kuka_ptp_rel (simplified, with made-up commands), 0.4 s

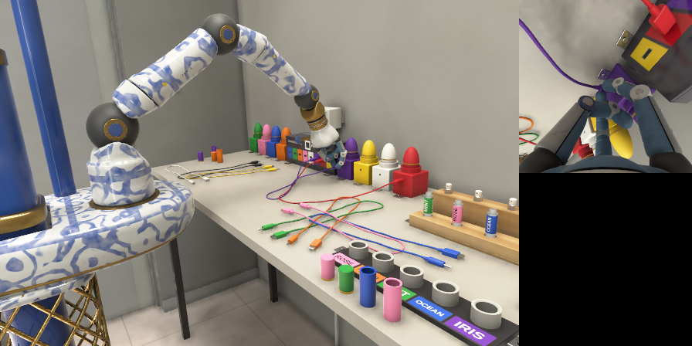R joints 4 49 7 80 -14 26 12, 719 5 55, 43 -1 -90, 90 -1 43, 16, tips 0 28 102, 10 -2 144, -10 -2 144. Torso joints 554. Base. Camera -71 -895 360, 47 84 -26, 86 -50 -7

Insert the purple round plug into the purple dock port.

PTP_REL {A1 -0.14, A2 0.75, A3 0.05, A4 -1.50, A5 0.06, A6 0.76, A7 -0.09}
GRIP(16.8)
